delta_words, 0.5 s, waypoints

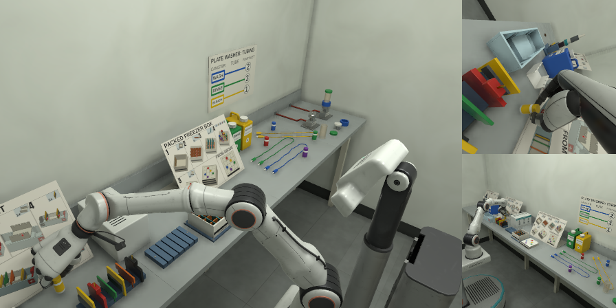R -495 868 698, -39 89 25, -55 0 -84, 8, tips 22 46 176, 22 87 178, 9 63 89, -14 60 80, -31 59 72. Base. Camera 945, 2 50 86, 100 -4 0

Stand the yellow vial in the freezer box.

R right 43 up 94 near 17 cw 1 close 8t501510497i501490497m500500500r500501499l501500500 B500500500
